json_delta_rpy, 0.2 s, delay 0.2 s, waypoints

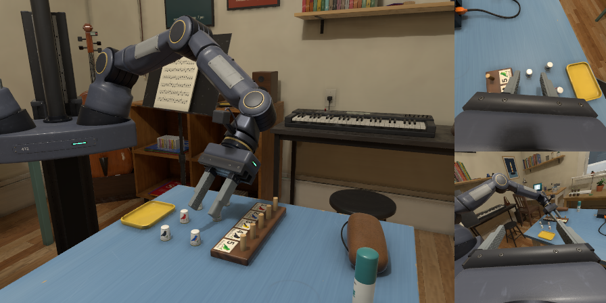R 416 -92 276, 20 98 -7, 97 -20 -13, 110. L 669 268 63, 29 -65 -70, -91 -41 0, 42. Camera 1209 86 329, -89 38 -27, 39 92 -2

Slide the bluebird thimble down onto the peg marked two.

{"right": {"position": {"x": -0.7, "y": 0.1, "z": 0.6}}, "left": {"position": {"x": 1.2, "y": -2.3, "z": -4.7}, "rotation": {"roll": 0.1, "pitch": 0.0, "yaw": 0.2}}}
